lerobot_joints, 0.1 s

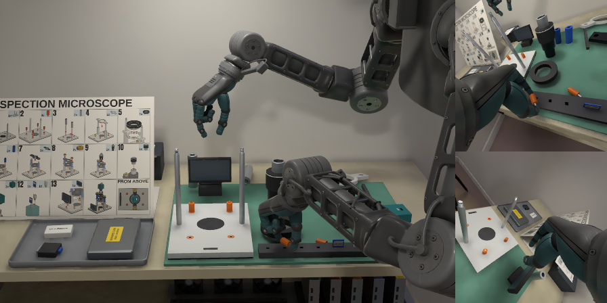R joints -4 37 5 124 47 -79 -7, 459 -308 197, 0 1 -100, 91 42 0, 13, tips 15 27 124, 15 67 125, 6 43 74, -10 40 66. L joints 16 33 -64 118 27 -55 17, 304 -28 48, -13 -10 -99, -60 80 0, 18, tips 15 -23 124, 15 -68 125, 6 -44 67, -10 -41 59. Torso joints 444. Base. Camera 443 1196 701, -1 -94 -35, -100 2 -1
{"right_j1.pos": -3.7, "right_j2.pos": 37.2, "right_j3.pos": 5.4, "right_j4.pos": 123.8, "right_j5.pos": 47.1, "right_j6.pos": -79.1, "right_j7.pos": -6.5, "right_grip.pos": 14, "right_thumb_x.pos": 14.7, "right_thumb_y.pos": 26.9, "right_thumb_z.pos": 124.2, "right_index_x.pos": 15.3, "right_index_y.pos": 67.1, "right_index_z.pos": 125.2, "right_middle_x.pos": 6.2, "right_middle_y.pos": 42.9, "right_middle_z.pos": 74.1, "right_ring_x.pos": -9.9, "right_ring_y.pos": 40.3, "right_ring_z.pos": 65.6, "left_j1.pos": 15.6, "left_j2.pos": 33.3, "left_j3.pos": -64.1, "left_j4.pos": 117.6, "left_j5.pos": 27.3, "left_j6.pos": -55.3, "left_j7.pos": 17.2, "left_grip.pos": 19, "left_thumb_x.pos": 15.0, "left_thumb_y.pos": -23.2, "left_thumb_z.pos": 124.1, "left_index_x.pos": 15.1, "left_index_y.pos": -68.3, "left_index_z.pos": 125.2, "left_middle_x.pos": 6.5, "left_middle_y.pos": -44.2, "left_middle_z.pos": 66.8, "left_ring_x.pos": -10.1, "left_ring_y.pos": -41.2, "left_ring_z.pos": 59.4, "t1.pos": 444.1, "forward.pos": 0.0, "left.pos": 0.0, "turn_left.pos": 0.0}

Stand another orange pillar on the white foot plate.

{"right_j1.pos": -3.7, "right_j2.pos": 37.2, "right_j3.pos": 5.4, "right_j4.pos": 123.7, "right_j5.pos": 47.2, "right_j6.pos": -79.1, "right_j7.pos": -6.6, "right_grip.pos": 14, "right_thumb_x.pos": 14.7, "right_thumb_y.pos": 26.8, "right_thumb_z.pos": 124.2, "right_index_x.pos": 15.2, "right_index_y.pos": 66.7, "right_index_z.pos": 125.2, "right_middle_x.pos": 6.1, "right_middle_y.pos": 43.1, "right_middle_z.pos": 74.3, "right_ring_x.pos": -9.9, "right_ring_y.pos": 40.2, "right_ring_z.pos": 65.4, "left_j1.pos": 21.8, "left_j2.pos": 33.1, "left_j3.pos": -66.6, "left_j4.pos": 113.9, "left_j5.pos": 39.1, "left_j6.pos": -53.4, "left_j7.pos": 5.8, "left_grip.pos": 3, "left_thumb_x.pos": 16.0, "left_thumb_y.pos": -28.2, "left_thumb_z.pos": 123.1, "left_index_x.pos": 15.2, "left_index_y.pos": -63.6, "left_index_z.pos": 124.2, "left_middle_x.pos": 6.5, "left_middle_y.pos": -44.3, "left_middle_z.pos": 67.0, "left_ring_x.pos": -10.1, "left_ring_y.pos": -41.2, "left_ring_z.pos": 59.5, "t1.pos": 444.1, "forward.pos": 0.0, "left.pos": 0.0, "turn_left.pos": 0.0}
